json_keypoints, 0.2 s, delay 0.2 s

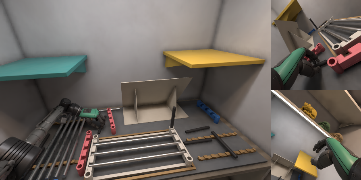R 359 -100 784, 56 31 -77, 67 37 64, 27, tips 15 26 124, 24 68 125, 6 68 125, -10 40 67, -21 39 59. L 534 445 33, 16 -27 -95, -48 82 -31, 13, tips 15 -32 124, 24 -61 125, 6 -61 125, -10 -40 66, -21 -39 60. Base. Head 22 23. Camera 116 35 533, 83 35 -44, 38 -93 -2
{"right": {"points": [291.3, -136.9, 876.1, 342.9, -108.8, 768.9, 374.3, -91.4, 798.8], "thumb": [15.2, 25.9, 124.1], "index": [23.6, 67.5, 125.3], "middle": [6.0, 67.7, 125.4], "ring": [-9.9, 40.0, 66.5], "little": [-21.0, 39.2, 59.5]}, "left": {"points": [515.2, 477.2, 147.1, 526.3, 458.3, 28.0, 542.2, 431.0, 38.4], "thumb": [14.9, -32.4, 124.1], "index": [23.9, -60.5, 125.0], "middle": [6.2, -60.8, 125.3], "ring": [-9.8, -40.3, 65.9], "little": [-21.5, -39.0, 59.9]}, "base": [0.0, 0.0, 0.000], "head": [0.389, 0.398]}

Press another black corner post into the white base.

{"right": {"points": [291.4, -136.9, 876.1, 343.0, -108.8, 769.0, 374.3, -91.5, 798.7], "thumb": [15.2, 25.5, 124.3], "index": [23.6, 67.4, 125.5], "middle": [6.0, 67.9, 125.5], "ring": [-9.8, 40.2, 66.0], "little": [-21.1, 39.2, 58.9]}, "left": {"points": [523.4, 472.7, 147.5, 527.1, 464.3, 25.8, 546.0, 426.0, 37.1], "thumb": [14.9, -27.4, 124.1], "index": [23.9, -65.5, 125.0], "middle": [6.2, -67.9, 125.3], "ring": [-10.1, -40.4, 66.3], "little": [-21.3, -39.0, 60.0]}, "base": [0.0, -0.1, 0.000]}
